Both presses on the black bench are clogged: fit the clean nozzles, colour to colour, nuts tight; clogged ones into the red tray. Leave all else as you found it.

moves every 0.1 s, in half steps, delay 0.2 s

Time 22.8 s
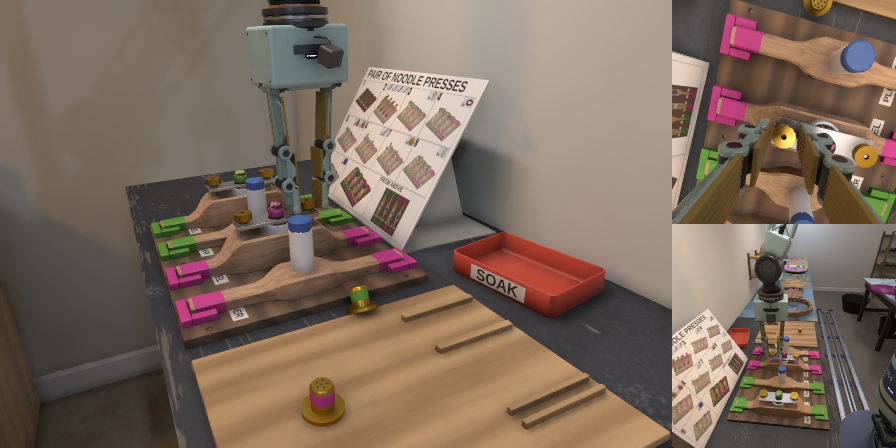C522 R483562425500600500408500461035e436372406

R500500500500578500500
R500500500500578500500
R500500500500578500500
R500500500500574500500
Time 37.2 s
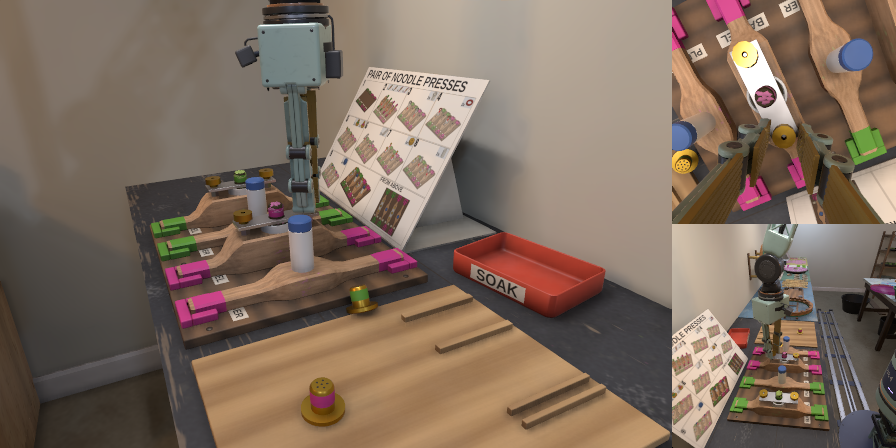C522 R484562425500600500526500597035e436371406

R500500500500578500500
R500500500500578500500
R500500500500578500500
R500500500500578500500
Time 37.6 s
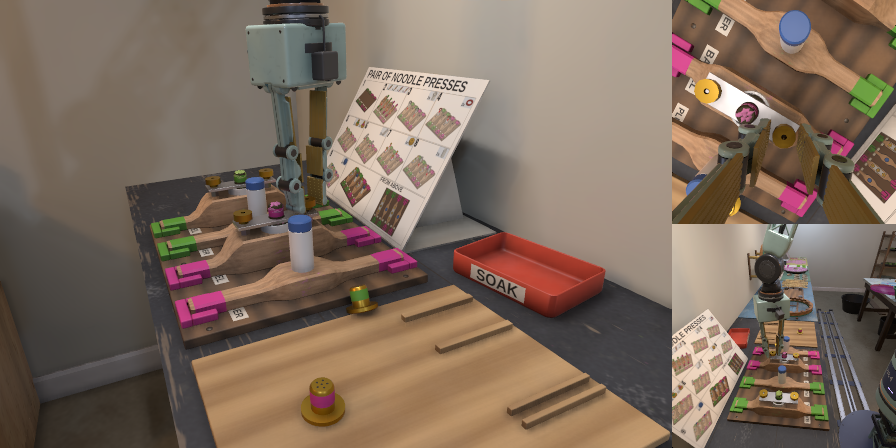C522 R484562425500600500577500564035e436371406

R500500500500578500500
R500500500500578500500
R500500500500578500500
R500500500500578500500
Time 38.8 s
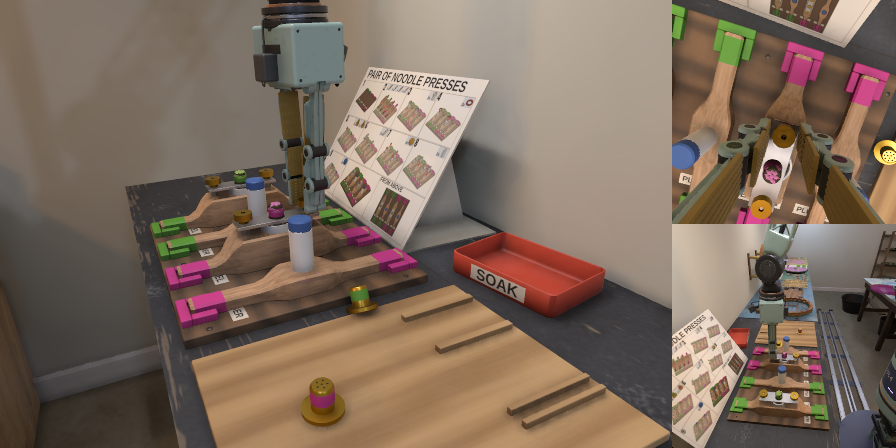C522 R484562425500600500543500410035e436371406

R500500500500578500500
R500500500500580500500
R500500500500578500500
R500500500500578500500
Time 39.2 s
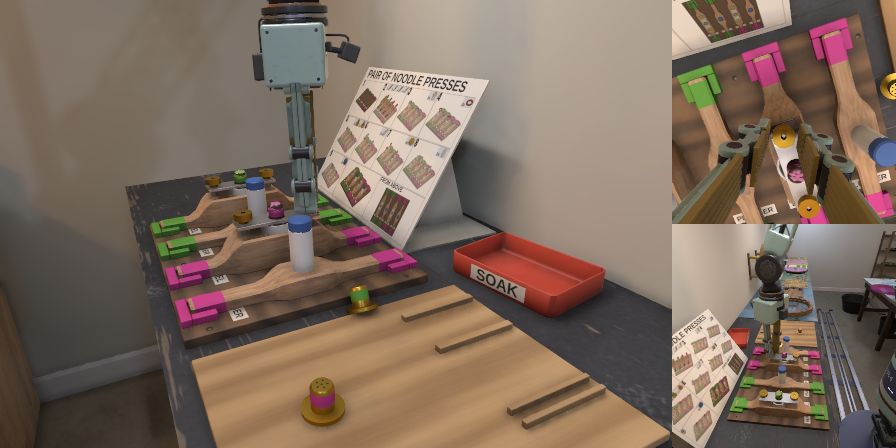C522 R484562425500600500483500402035e435371406

R500500500500578500500
R500500500500578500500
R500500500502578500500
R500500500502578500500
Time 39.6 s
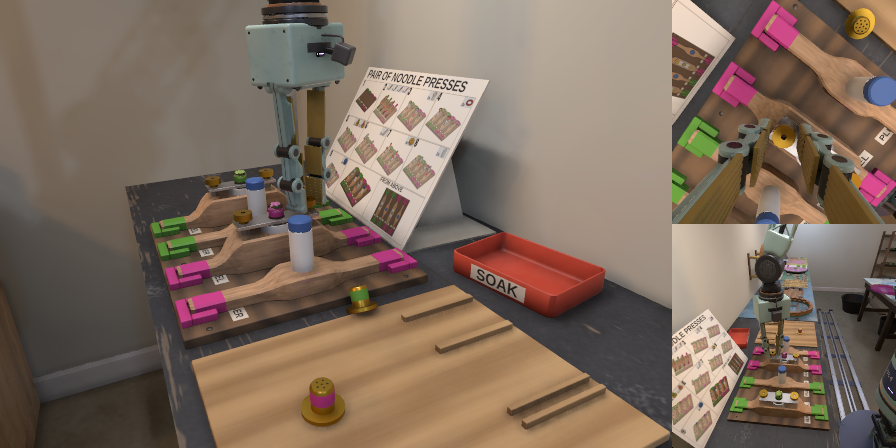C522 R484562425500600500429500429035e435371406

R500500500500576500500
R500500500500570500500
R500500500500558500500
R500500500500534500500
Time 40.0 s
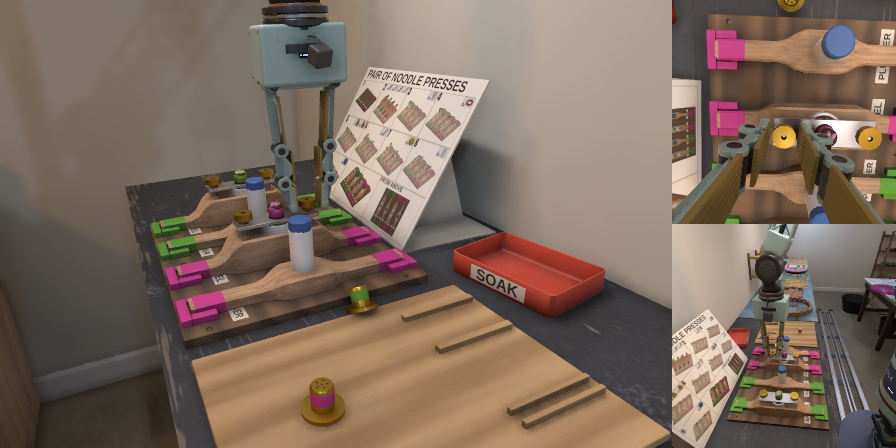C522 R484562425500600500402500479035e436371406

hold
hold
R500500500500500500481
hold
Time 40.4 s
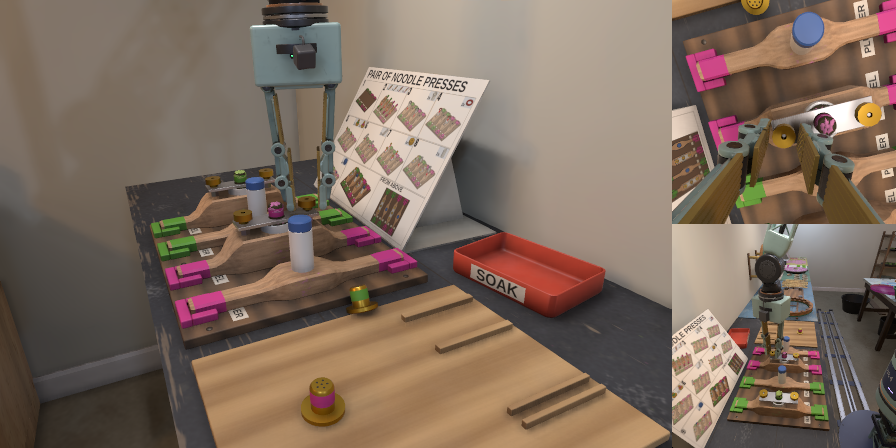C522 R484562425500600500400500495035e436371406

hold
hold
hold
hold
hold
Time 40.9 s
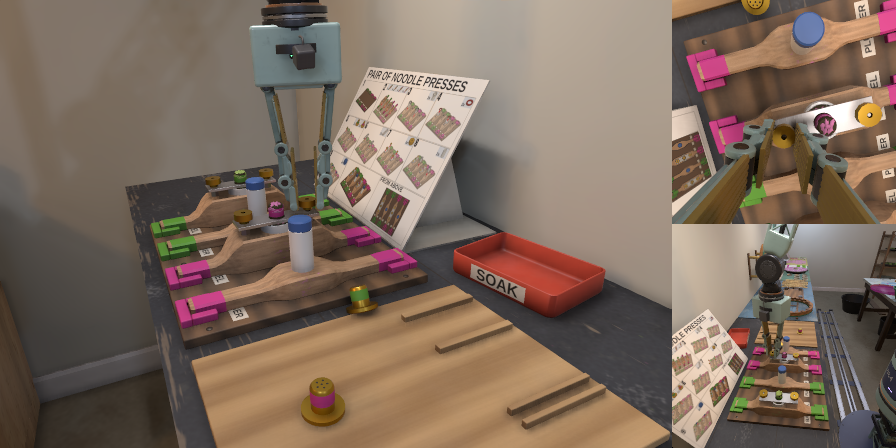C522 R484562425500600500400500495025e436371406

hold
R500500500500474500500
R500500500500448500500
R500500500500434502500
R500500500500428500500
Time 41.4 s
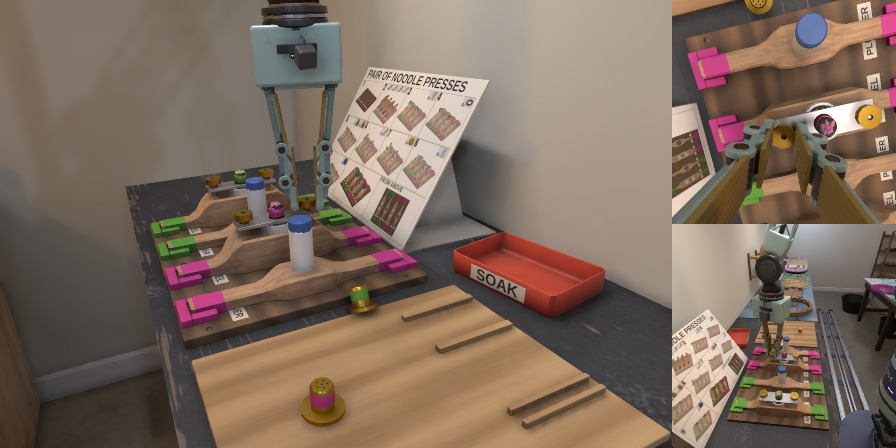C522 R484562425500600500402501481025e436371406

R500500500500424500500
R500500500500422500500
R500500500500424500500
R500500500498424500500
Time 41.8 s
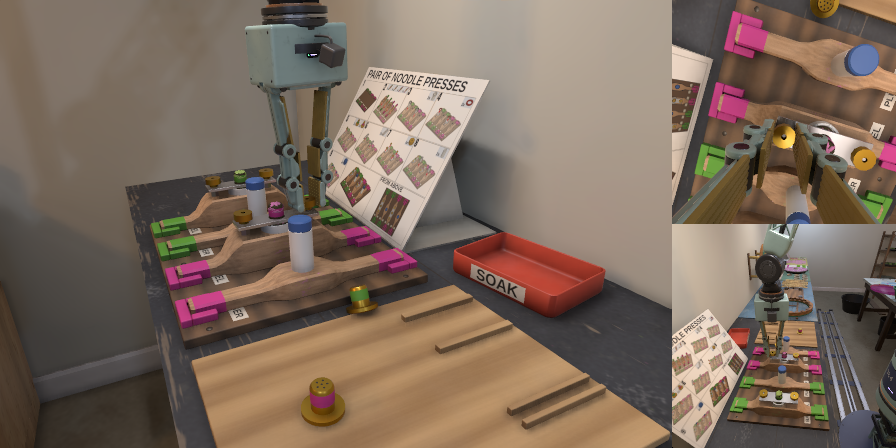C522 R484562425500600500427500431025e436371405

R500500500500424500500
R500500500500424500500
R500500500500424500500
R500500500498422500500
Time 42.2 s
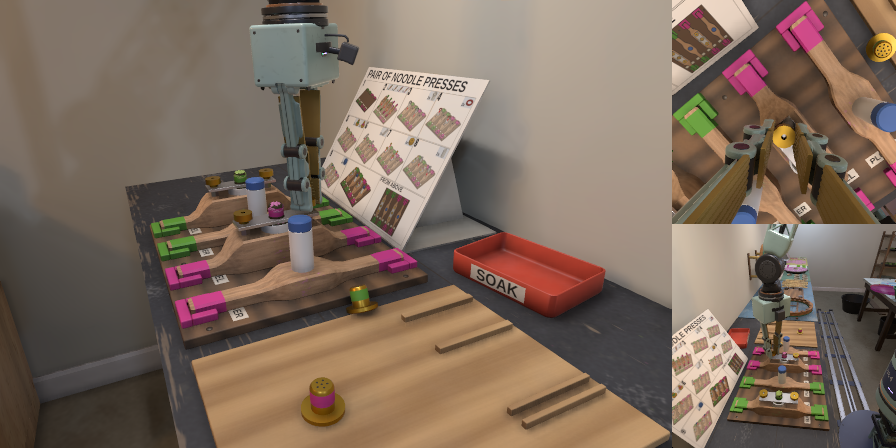C522 R484562425500600500478500403025e436371406

R500500500500422500500
R500500500500424500500
R500500498500424500500
R500500500500424500500
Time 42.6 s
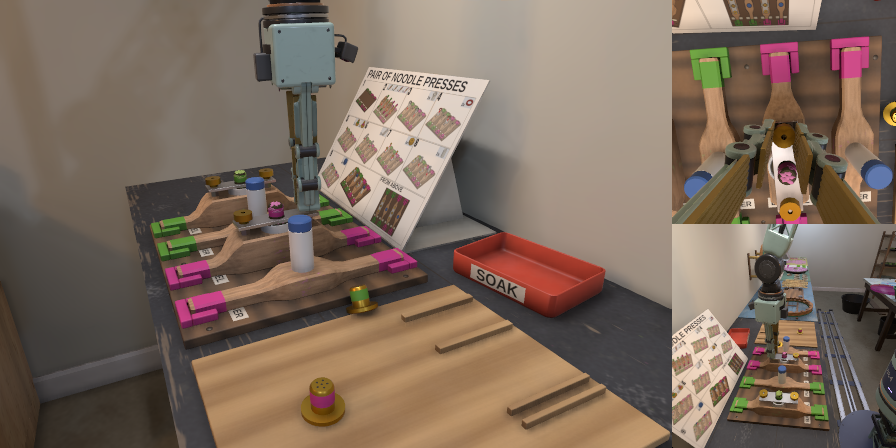C522 R484562425500600500537500407025e436371406

R500500500500424500500
R500500500500424500500
R500500500500424500500
R500500500500424500500
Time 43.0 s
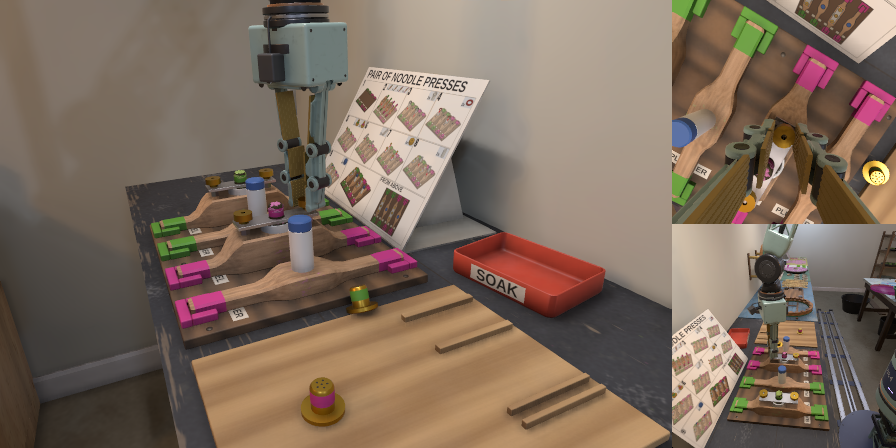C522 R484562425500600500582500443025e436371406

R500500500500424500500
R500500500500424500500
R500500500500422500500
R500500500500422500500
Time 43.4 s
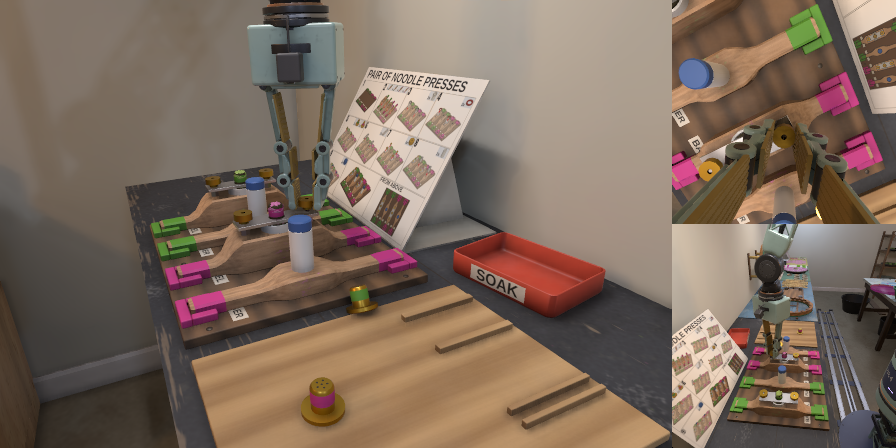C522 R484562425500600500600500499025e436371406

R500500500500424500500
R500500500500424500500
R500500500500424500500
R500500500500424500500
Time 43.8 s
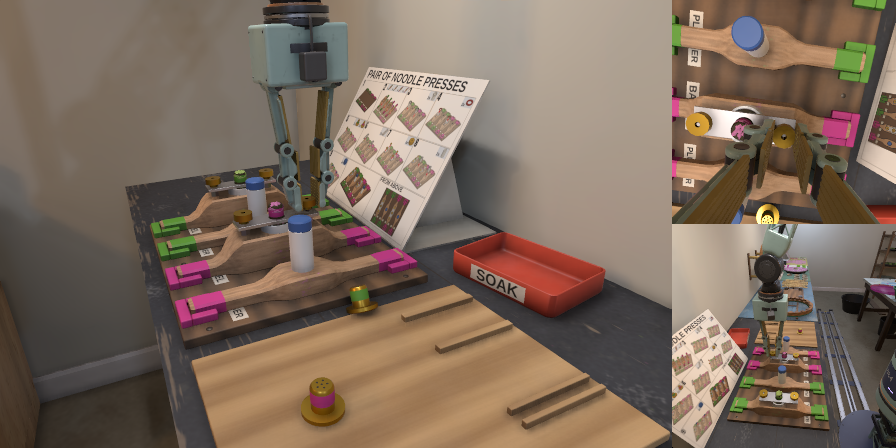C522 R484562425500600500583500556025e436371406

R500500500500424500500
R500500500500426500500
R500500500500432500500
R500500500500442500500
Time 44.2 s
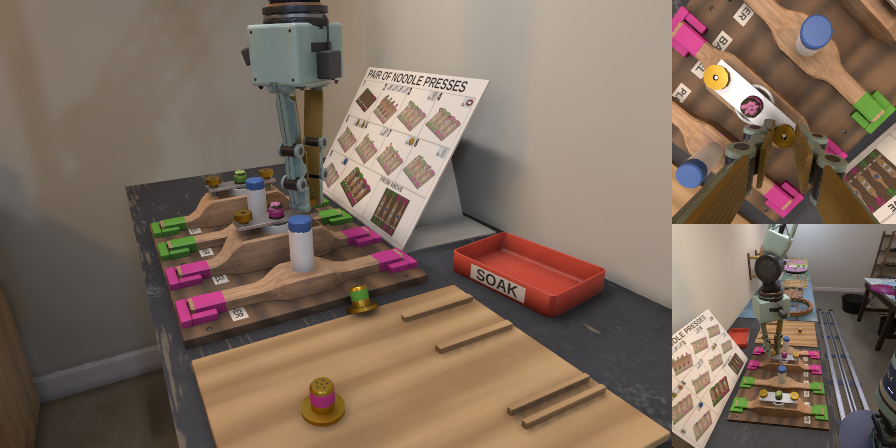C522 R484562425500600500538500592025e436371406

R500498500500466500500
R500496500
R500492500
R500488500
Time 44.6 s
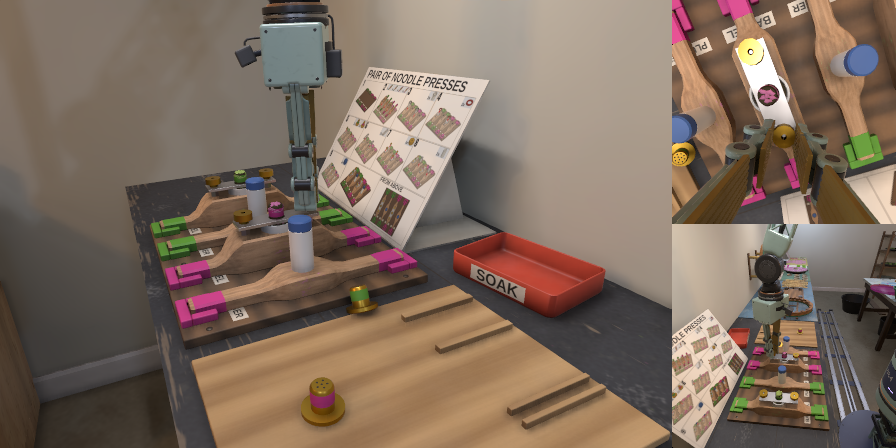C522 R484562425500600500504500600025e435371406

R500486500
R500486500
hold
R500496500
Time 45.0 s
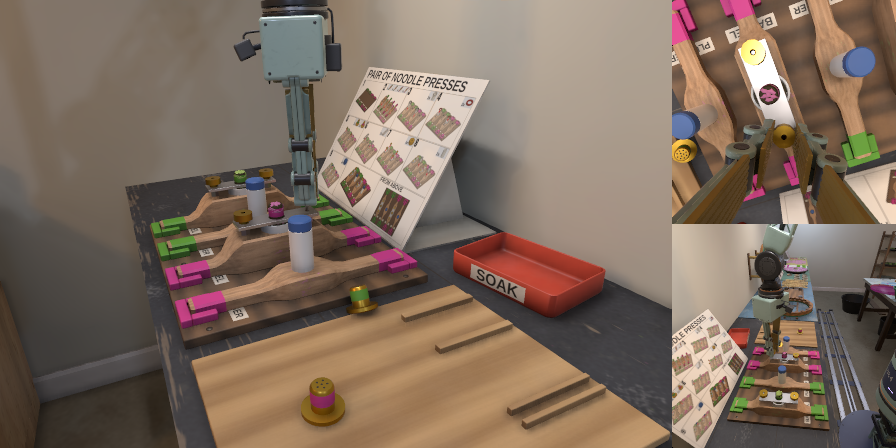C522 R484559425500600500504500600025e433369405

hold
hold
R503480492500502500500
R507462483500510500500
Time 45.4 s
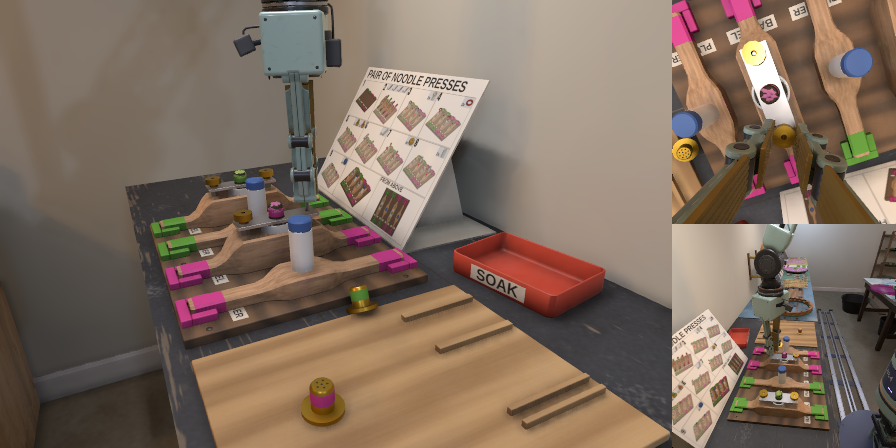C522 R483558425500600500504500600025e433369405

R511462463502528500500
R518476448500546500500
R521486438500560502500
R521488438498570502500
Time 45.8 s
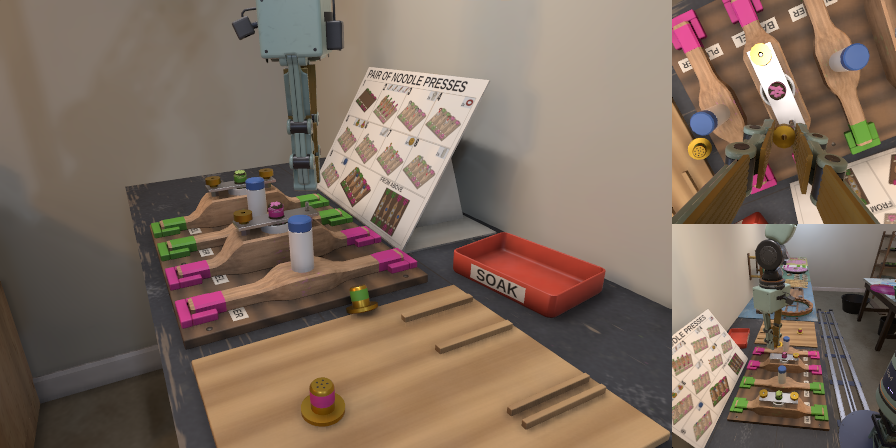C522 R486552420500600501519499598025e429365398

R523496439498574500500
R521496438496574499500
R521500438496572499500
R521502438498572500500
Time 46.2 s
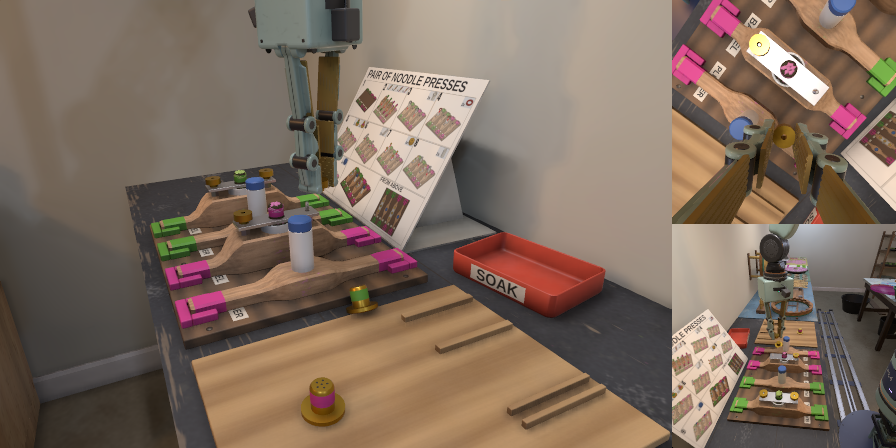C522 R490550406500600501567499574025e431364389

R521506438498572500500
R521508438498572500500
R521510438496574499500
R521512438496574499500
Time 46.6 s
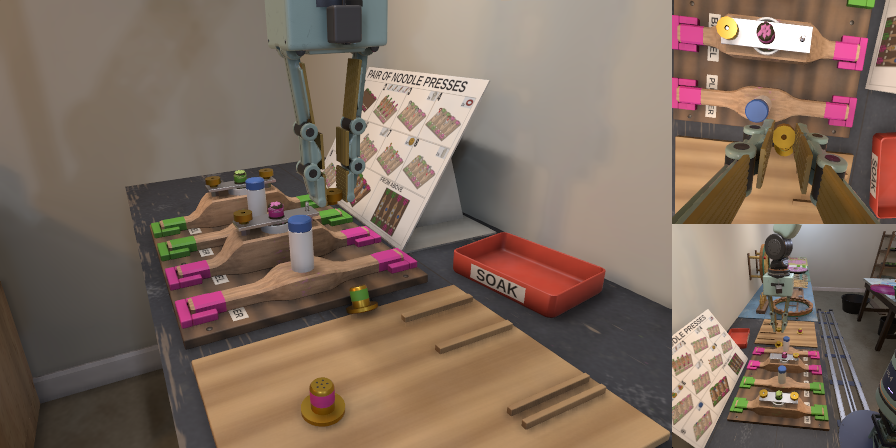C522 R495550392499600501596500527025e435366380

R521518440496572499500
R521524442496572499500
R518528444498572500500
R518532446498572498500
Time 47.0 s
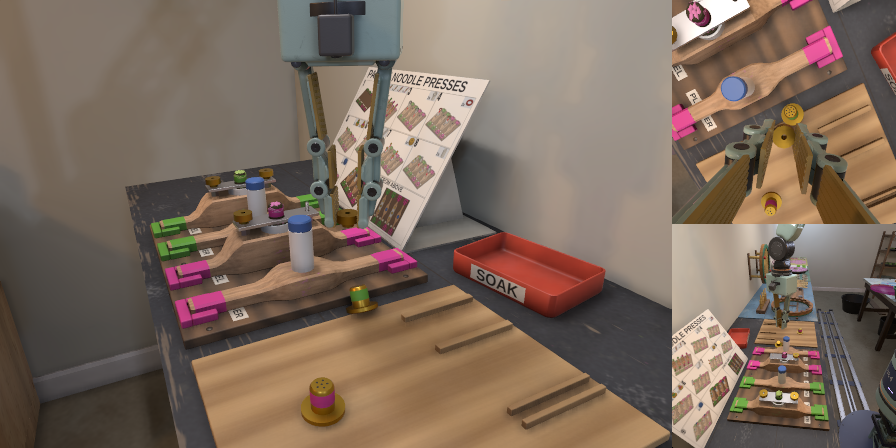C522 R500554379499600501596501470025e440369373

R518538450496574497500
R516546458496574499500
R513552466498570500500
R510558473498564498500
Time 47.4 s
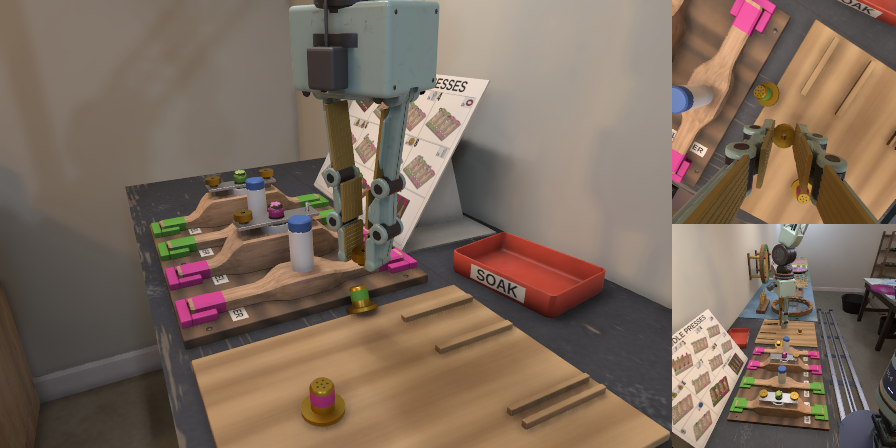C522 R504561367499600501564501423025e448375366

R505560482498550498500
R503560490498532498500
R501552496498516498500
R500538500
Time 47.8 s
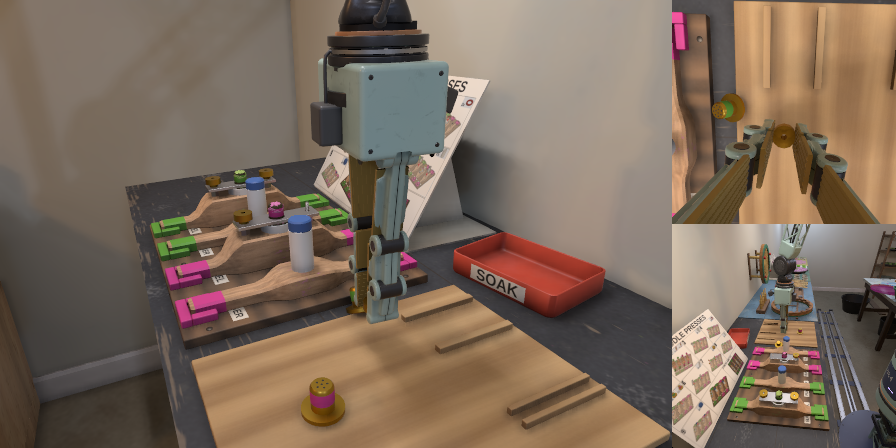C522 R506574362499600501526501403025e457384363

R500518500
hold
R498500500
hold
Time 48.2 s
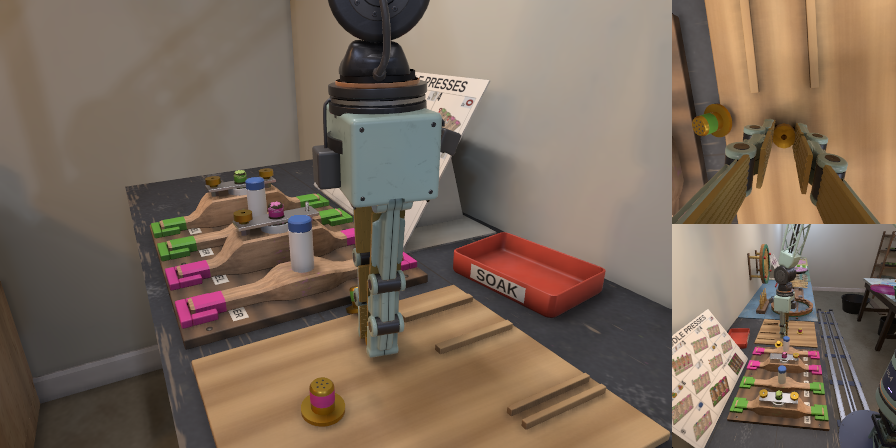C522 R506581362500600500522500402025e460388363

hold
hold
R500500500500500500516
hold
hold
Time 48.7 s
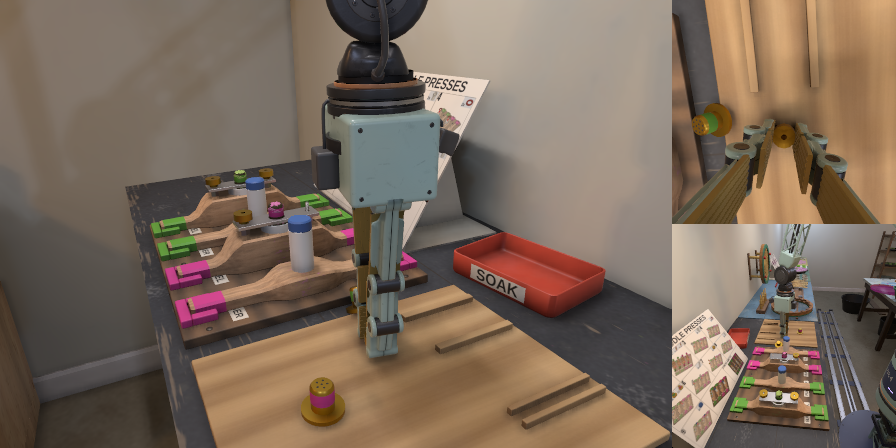C522 R506581362500600500522500402025e460388363

hold
hold
hold
hold
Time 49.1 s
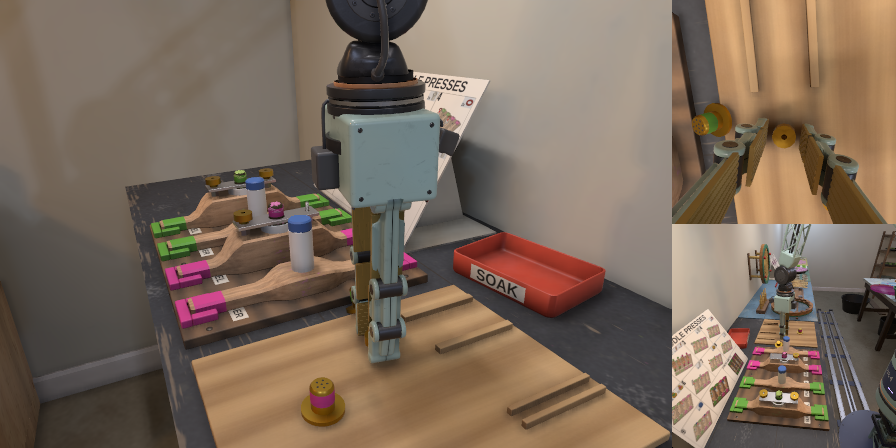C522 R506581362500600500522500402041e460388363

hold
R500476500500502500500
R500452502500506500500
R493434509500522500500
R488432514500540500500
R478432523500556502500
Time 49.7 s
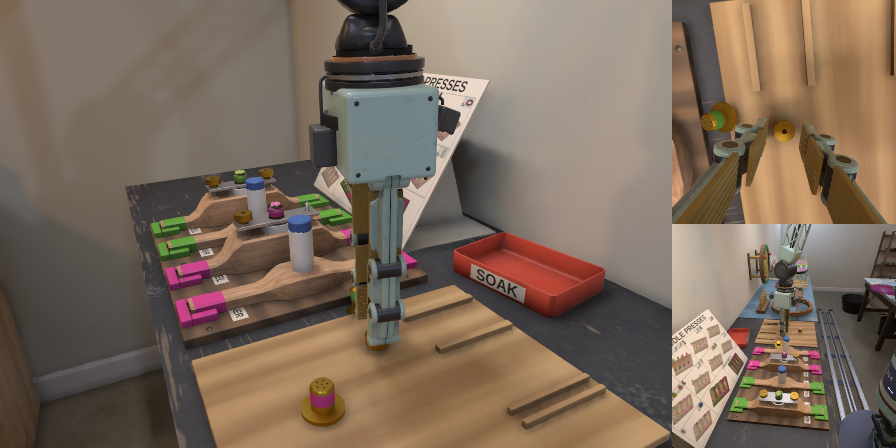C522 R505572363501600500514500401041e454381364

R473438532500568502500
R468450542502572502500
R461458545502570502500
R459464546502570502500
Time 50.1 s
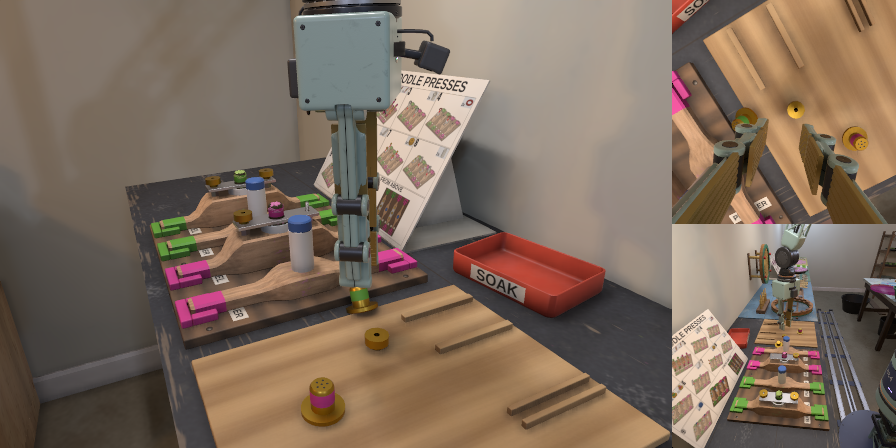C522 R499559369501600500466500406041e442371369

R456470550502570502500
R456476552502570502500
R456480554502570502500
R456486554502568502500
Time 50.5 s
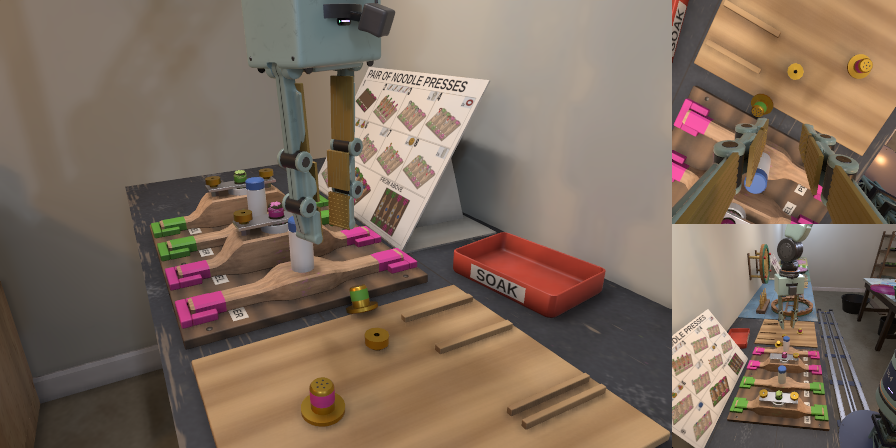C522 R490552380501600499422501438041e433364375

R454488552502566502500
R454494552504566503500
R454496554504566503500
R454498554504566503500
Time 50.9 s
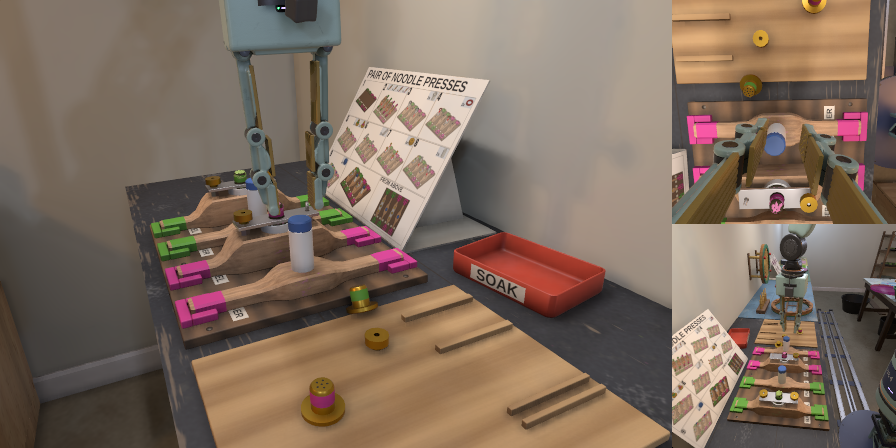C522 R480549392501600499401501485041e426360383

R456500554502566502500
R456504552502566502500
R454508554504564503500
R454512552504560503500
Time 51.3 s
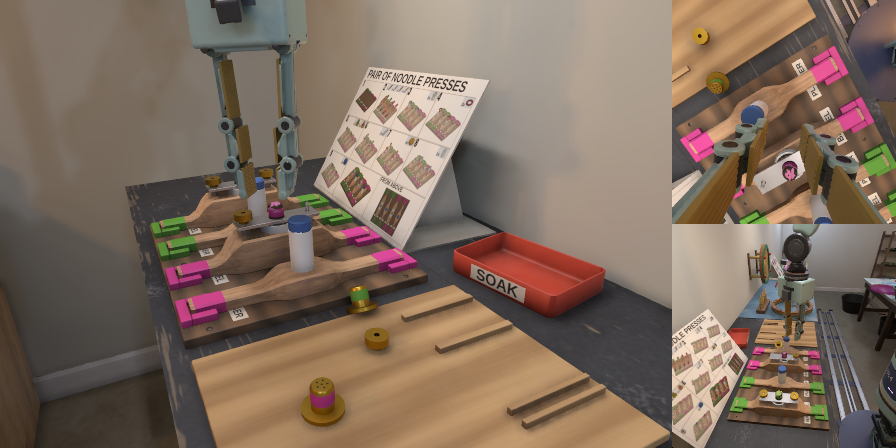C522 R470549404501600499407501536041e421358390

R459520546504546503500
R470526536502528502500
R483518518502512502500
hold
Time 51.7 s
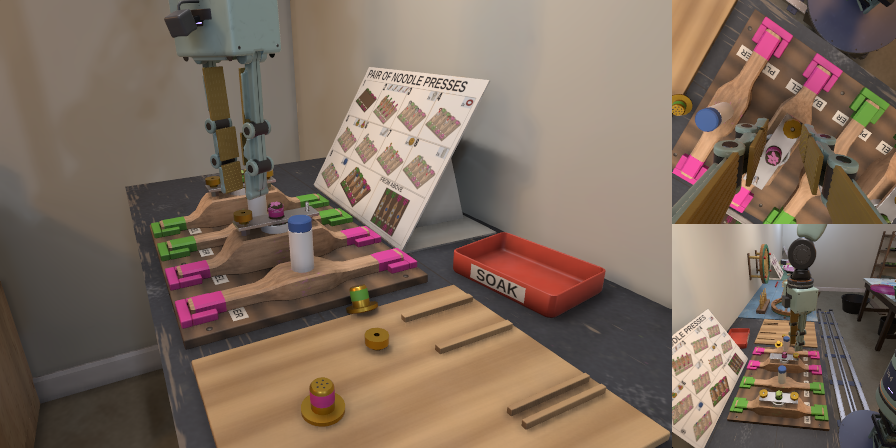C522 R461553413501600499425501566041e420359398

R500500500504500501500
hold
hold
R500522500
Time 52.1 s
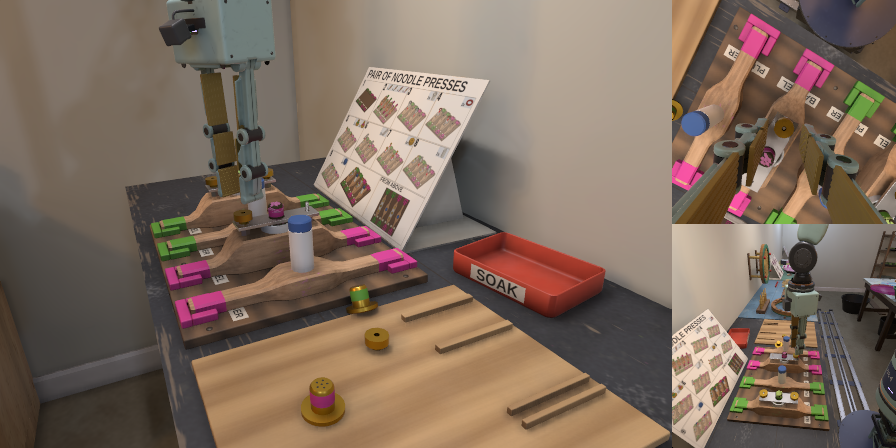C522 R460554414500600500426500567041e420359398

R500542500
R502544500
R500530500
R500516500
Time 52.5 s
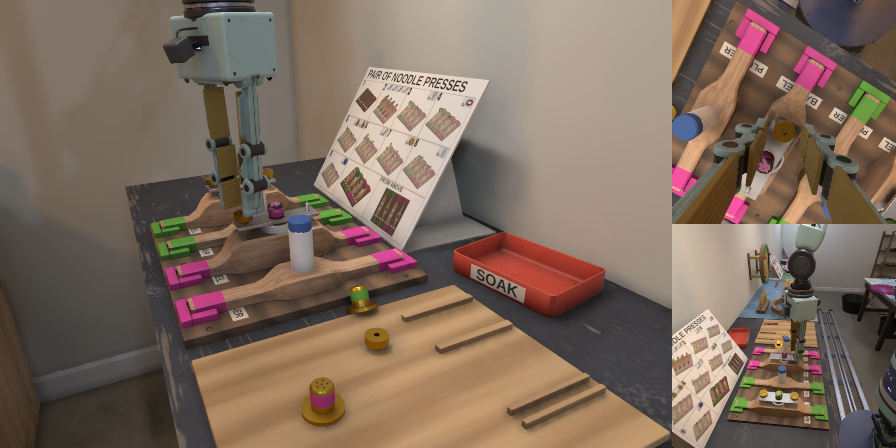C522 R461561414500600500426500567041e427364401

hold
hold
R500500502500500500475
hold
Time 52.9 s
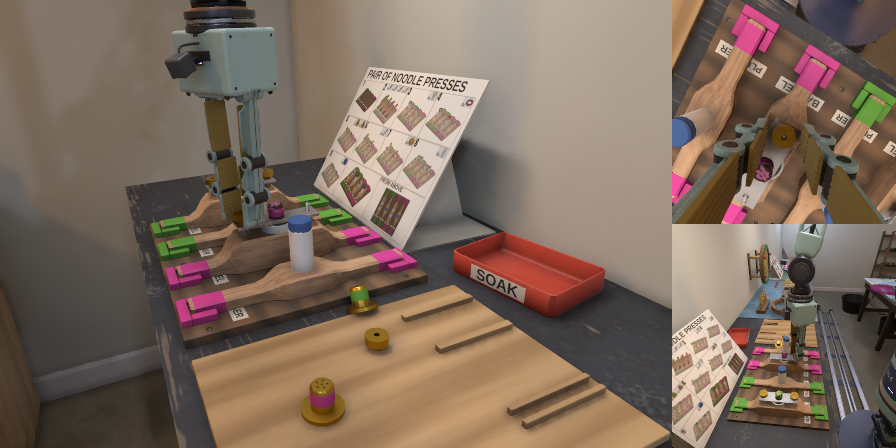C522 R461563414500600500426500567041e429365401

R500500500
hold
hold
hold
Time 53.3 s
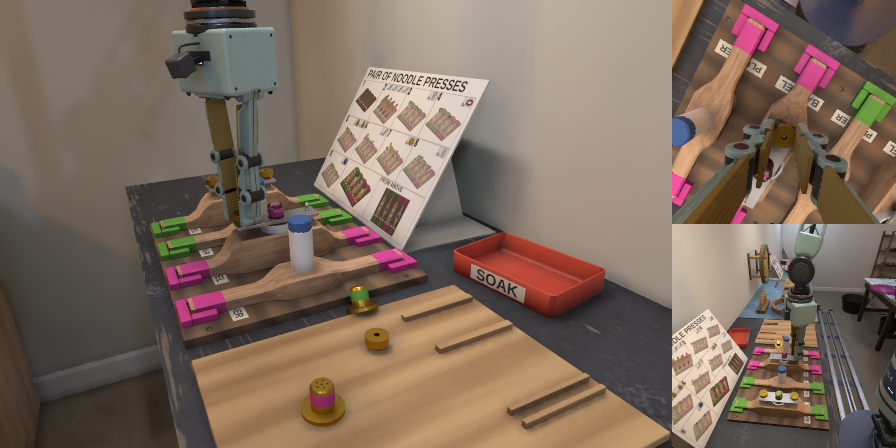C522 R460563414500600500426500567025e429365402

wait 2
R500500500500474500500
R500498500500446500500
R500498500500430500500
R500498500500422500500
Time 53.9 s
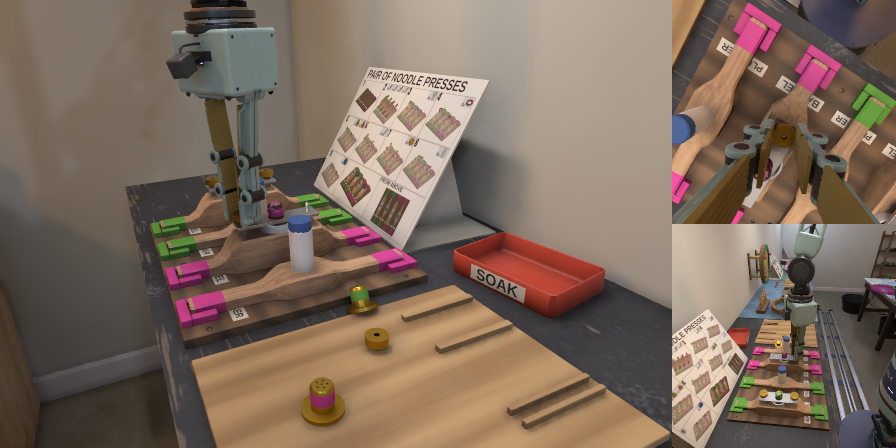C522 R460563414500600500417500556025e429365402

R500498500500420500500
R500498500500422500500
R500498500500422500500
R500498500500420500500
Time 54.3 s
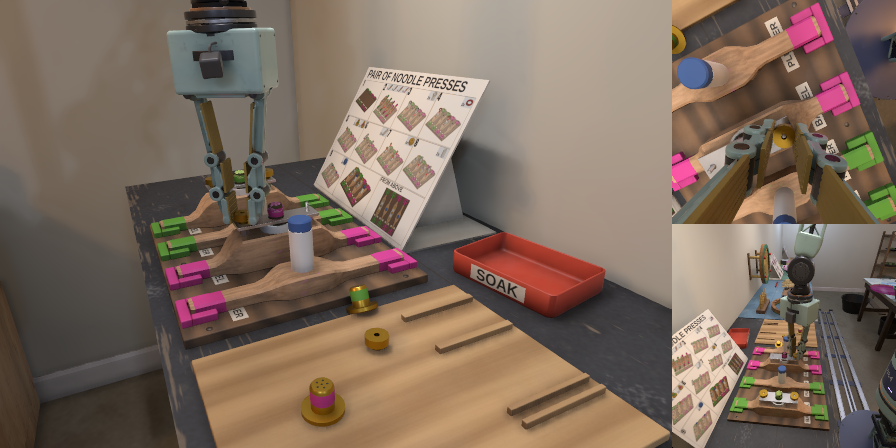C522 R460563414500600500400500500025e429365402

R500498500500420500500
R502498500500422500500
R502498500500422500500
R500500500500422500500
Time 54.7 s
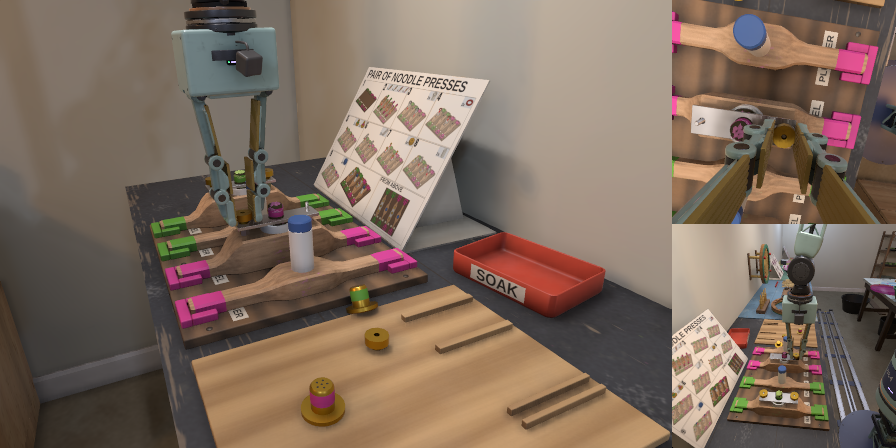C522 R460563414500600500418500443025e429365402

R500500500500422498500
R500498500500422500500
R500498500500420500500
R500500500500420500500
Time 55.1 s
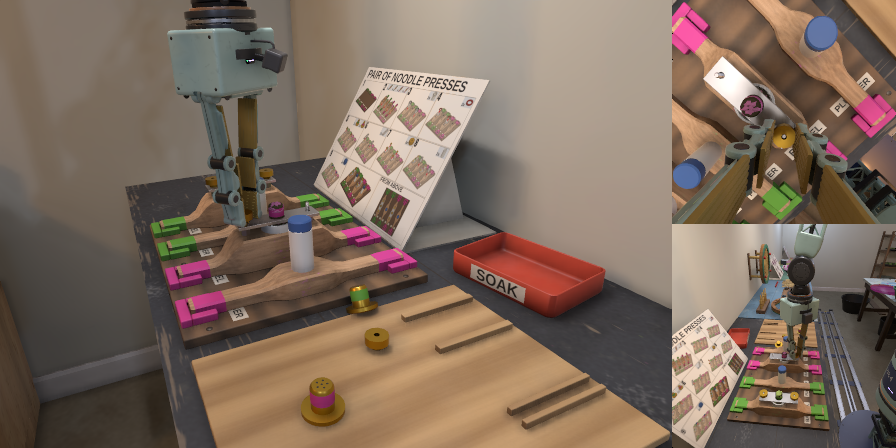C522 R461563414500600500465500406025e429365402

R500500500500420500500
R500498500500422500500
R500498500500422500500
R500500500500420500500
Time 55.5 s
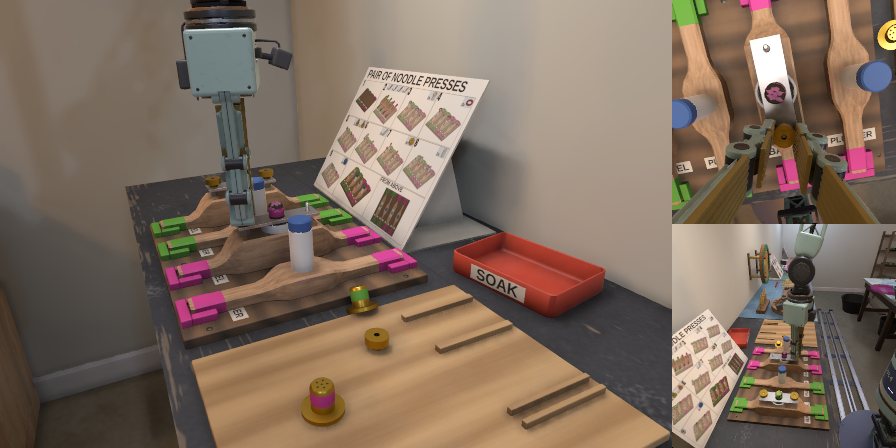C522 R461563414500600500526500404025e429365402

R500500500500420500500
R500500500500422500500
R500500500500422500500
R500500500500422500500
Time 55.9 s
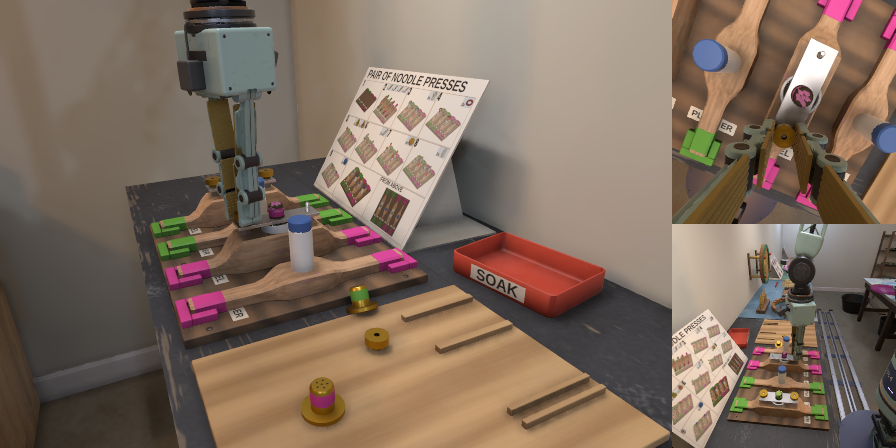C522 R461563414500600500577500436025e429365402

R500500500500420500500
R500500500500422500500
R500500500500422500500
R500500500500420500500
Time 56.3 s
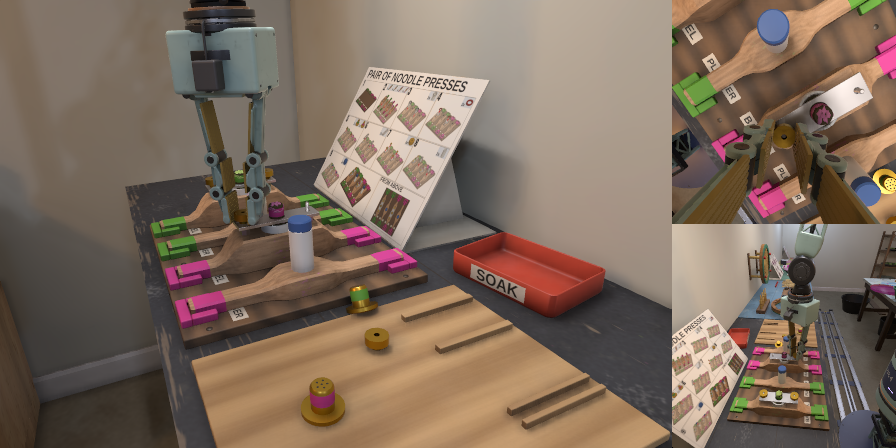C522 R461563414500600500600500492025e429365402

R500500500500420500500
R500500500500422500500
R500500500500422500500
R500500500500420500500
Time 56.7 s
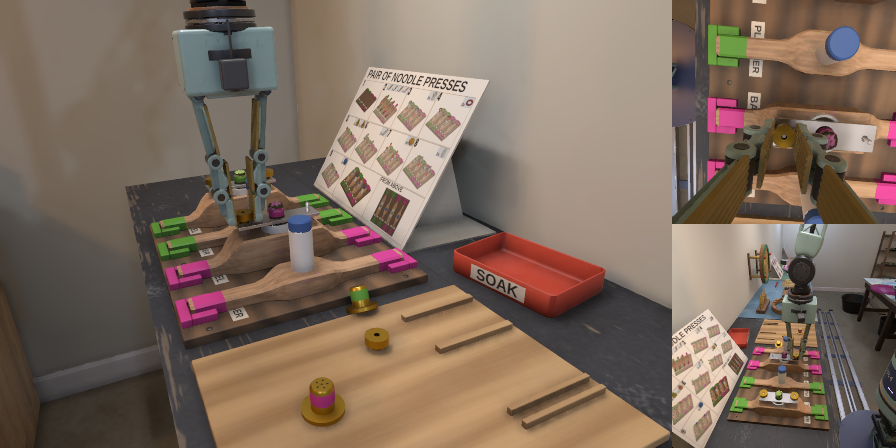C522 R461563414500600500586500551025e429365402

R500500500500420500500
R500500500500422500500
R500500500500424500500
R500500500500432500500
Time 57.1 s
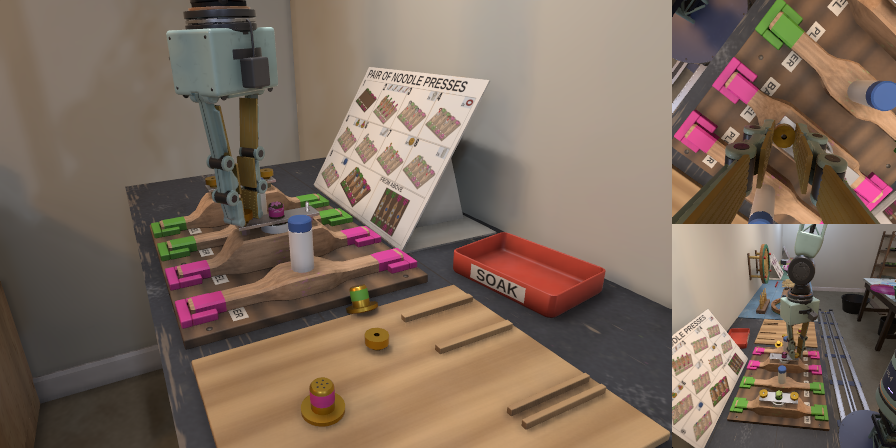C522 R461563414500600500541500591025e429365402

R498500500500446500510
R498500500500470500500
hold
hold
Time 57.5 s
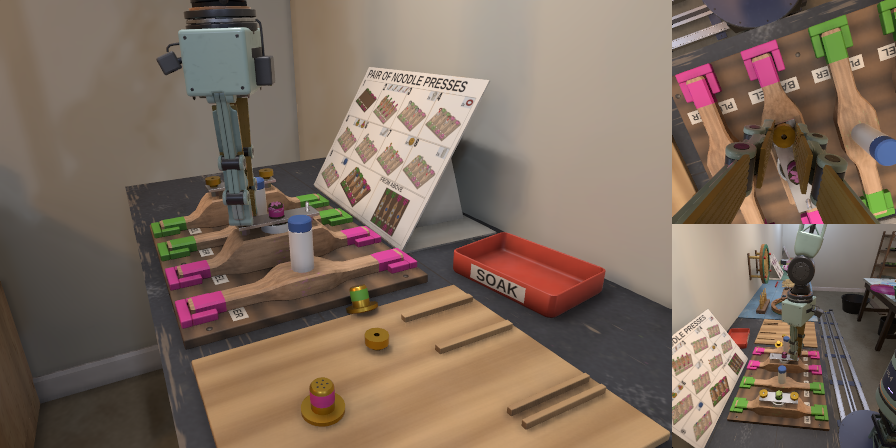C522 R461563414500600500495500600028e429365402

R502500500500508500500
R502500500500532500500
R500500500500556500500
R500500500500570500500
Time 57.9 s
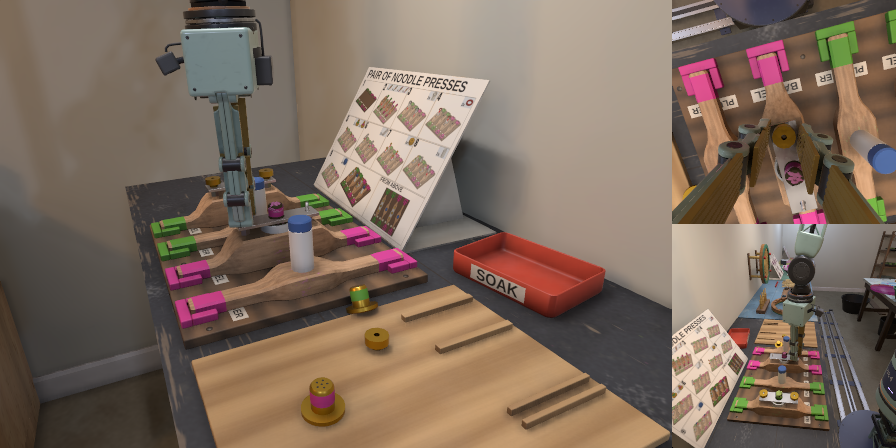C522 R461563414500600500499500600035e429365402

R500500500500576500500
R500500500500576500500
R500498500500576500500
R500500500500578500500
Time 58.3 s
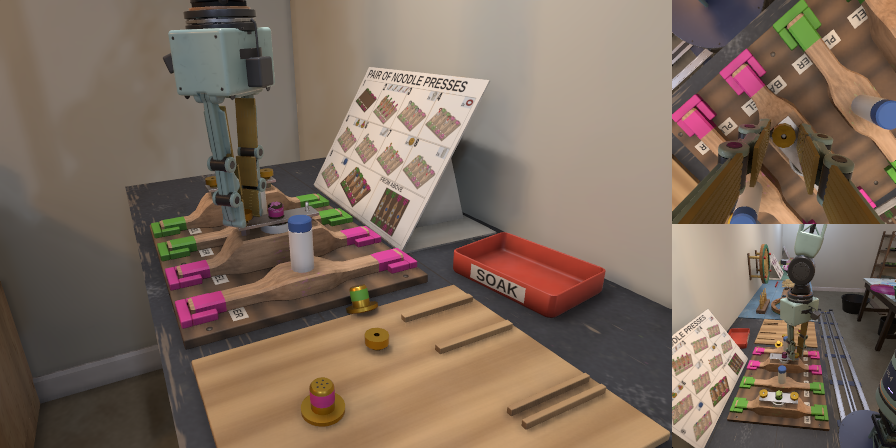C522 R461563414500600500551500586035e429365402

R500500500500578500500
R500500500500578500500
R500500500500578500500
R500500500500580500500
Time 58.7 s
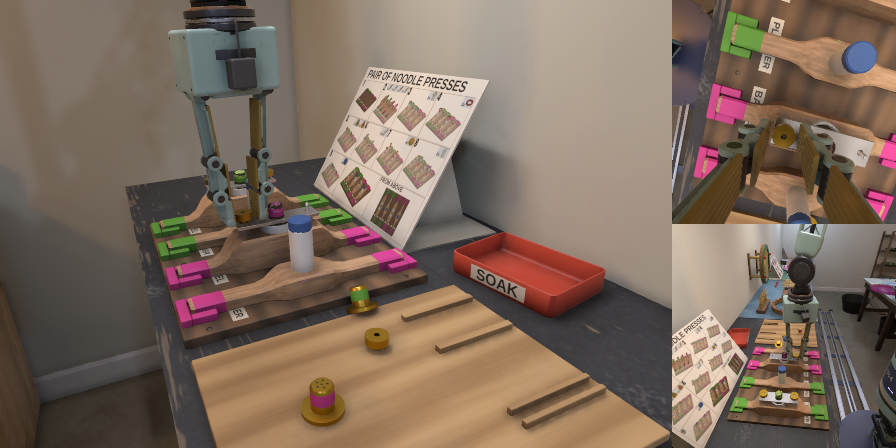C522 R461563414500600500591500542035e428365401

R500500500500578502500
R498500500500576500500
R500500500500578500500
R500500502500578500500
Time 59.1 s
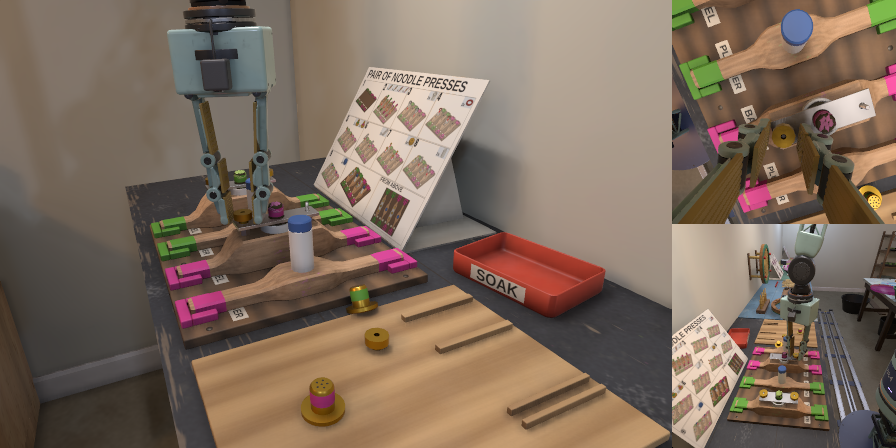C522 R461563414500600500598500482035e429365402

R500500500500576500500
R500500500500576500500
R500500500500576500500
R500500500500578500500
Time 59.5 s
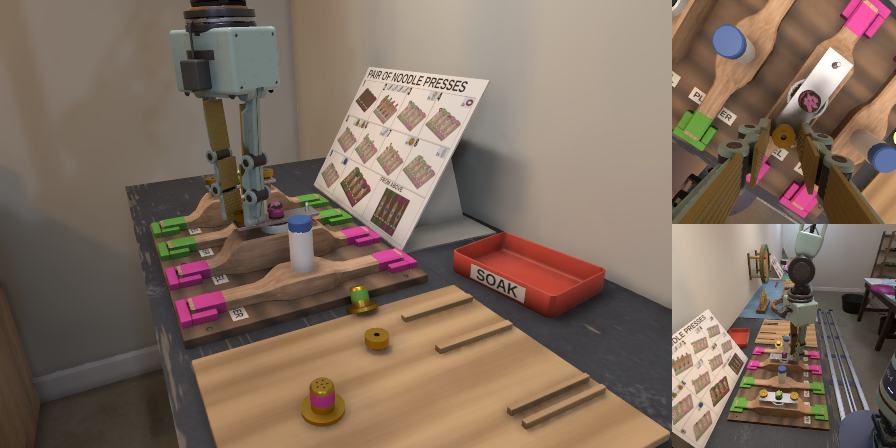C522 R460563414500600500571500430035e428365402

R500500500500580500500
R500500500500580500500
R500500500500578500500
R500500500500576500500
